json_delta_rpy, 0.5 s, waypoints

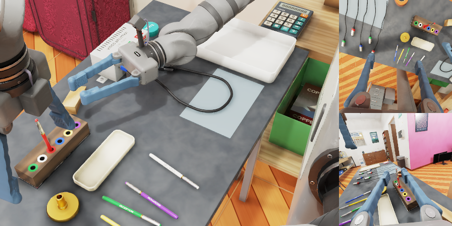R 550 -55 170, 50 87 0, 87 -50 0, 35. L 458 179 280, 0 0 -100, 2 -100 0, 124. Camera 140 432 757, 27 -62 -73, -92 -40 -1

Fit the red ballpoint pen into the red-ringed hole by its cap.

{"done": true}
